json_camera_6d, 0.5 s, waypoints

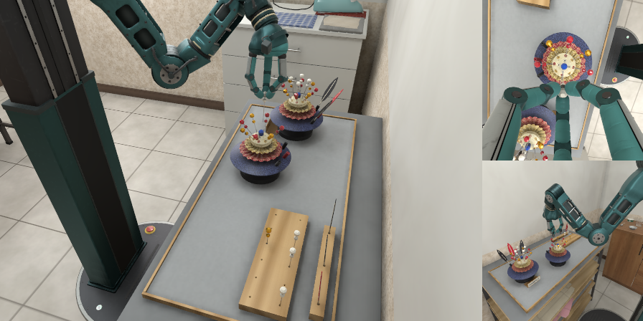R 61 -172 887, -4 90 42, -80 -28 53, 7, tips 0 -12 152, 11 6 152, -9 5 152. Base. Camera 675, -1 -78 -63
{"arm": {"position": [0.061, -0.172, 0.887], "rotation": [-0.603, 0.317, -0.732, -0.797, -0.285, 0.533], "gripper": 0.007, "thumb": [0.000, -0.012, 0.152], "index": [0.011, 0.006, 0.152], "middle": [-0.009, 0.005, 0.152]}, "base": [0.000, 0.000, 0.000]}

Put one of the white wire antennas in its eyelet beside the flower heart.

{"arm": {"position": [0.063, -0.160, 0.908], "rotation": [-0.560, 0.312, -0.767, -0.827, -0.255, 0.501], "gripper": 0.000, "thumb": [0.000, -0.002, 0.146], "index": [-0.003, -0.001, 0.144], "middle": [0.004, -0.002, 0.144]}, "base": [0.000, 0.000, 0.000]}
